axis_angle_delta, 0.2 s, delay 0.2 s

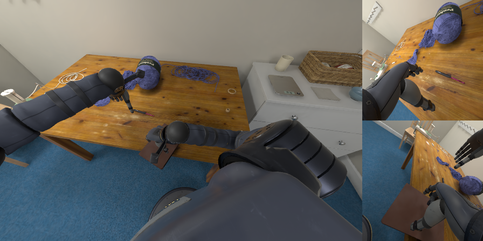R 374 -95 61, 2 1 -100, 92 38 2, 61, tips 16 -5 124, 15 98 125, 6 44 74, -10 40 67, -21 39 61. L 602 -71 163, -1 -2 -100, -100 -3 1, 94, tips 15 8 124, 21 -101 125, 4 -102 125, -12 -102 122, -28 -101 104. Head -35 53. Camera 110 -43 585, 49 -35 -80, -58 -81 0

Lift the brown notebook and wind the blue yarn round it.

right position: 2.7 -8.5 2.7; rotation: -0.87 -0.49 0.00 1.6; gripper: 3.0; thumb: 0.0 2.2 -1.7; index: 0.1 -2.2 -1.8; middle: 0.0 0.0 0.0; ring: 0.0 0.0 0.0; little: 0.0 0.0 -0.2
left position: -3.2 0.8 -0.9; rotation: -0.55 0.35 0.76 16.0; gripper: 5.8; thumb: 0.0 -2.0 0.0; index: 0.0 1.9 0.0; middle: 0.0 2.0 0.0; ring: 0.0 2.0 0.0; little: 0.1 1.4 0.5
head: 0.0 -0.1
